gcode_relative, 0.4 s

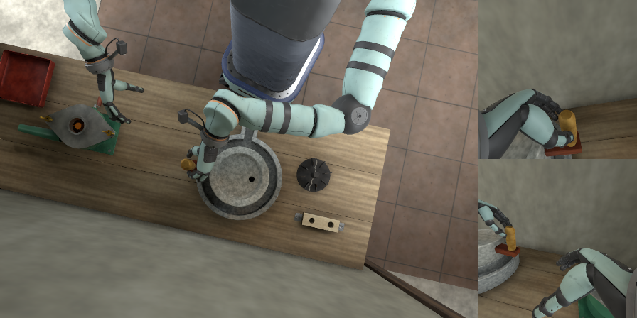R 583 -191 184, -5 61 -79, 100 9 0, 75, tips 12 -4 105, 18 83 105, 3 83 106. L 648 18 199, 30 -43 -85, -82 -58 0, 31, tips 13 -16 105, 18 -60 106, 3 -60 106. Base. Camera 630 138 1076, -6 -2 -100, -47 88 1

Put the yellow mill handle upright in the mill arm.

T1 G91 G1 X-0.4 Y0.1 Z0.0
T2 G91 G1 X-21.9 Y29.6 Z38.7 A0.0 B0.0 C0.0 S70.1
T2 M100 (thumb) -0.1 13.8 -0.3
T2 M100 (index) 0.0 -16.5 -0.1
T2 M100 (middle) 1.0 -14.8 -1.1
